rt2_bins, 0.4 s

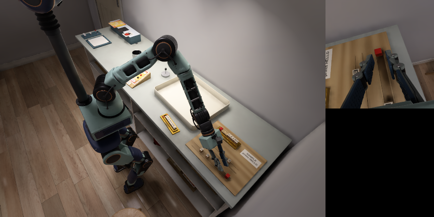R 370 -556 882, 6 -71 -70, -100 -8 0, 30. Base. Camera -96 -673 1714, 38 54 -75, 83 -55 3

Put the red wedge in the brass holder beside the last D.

0 133 110 111 128 128 128 199 128 128 128
